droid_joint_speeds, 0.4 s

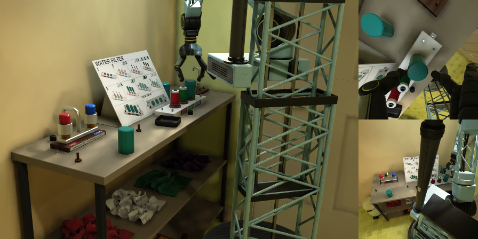R joints -42 34 -22 126 24 26 101, 533 194 996, -1 -4 -100, -16 -99 4, 66, tips 0 -46 176, 30 117 163, 0 43 178, -30 115 165. Torso joints 637. Camera -1373 762 1400, 92 -25 -30, -25 -97 3

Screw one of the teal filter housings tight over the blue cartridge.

[0.42, -0.09, 0.50, 0.06, -0.61, -0.19, -1.46, 0.57, 0.000, 0.000, 0.000, 0.000, 0.011, -0.010, 0.000, 0.000, 0.000, 0.000, 0.013, -0.010, 0.000]
